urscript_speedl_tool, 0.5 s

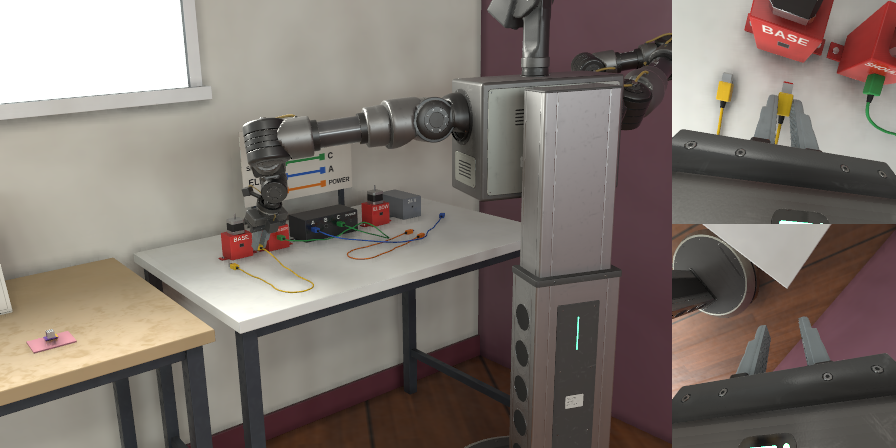R 681 424 2128, -14 99 2, 12 0 99, 36. L -243 579 1937, -29 88 37, 78 0 62, 16. Base. Camera 636, -1 26 96, 100 4 0

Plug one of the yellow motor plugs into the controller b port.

speedl(in_tool([0.000, 0.000, 0.000, 0.00, 0.00, 0.00]), a=5) # right
rq_move(172) # right
speedl(in_tool([0.010, 0.063, -0.027, 0.00, 0.00, 0.00]), a=5) # left
rq_move(255) # left
set_base([0.000, 0.000, 0.000])
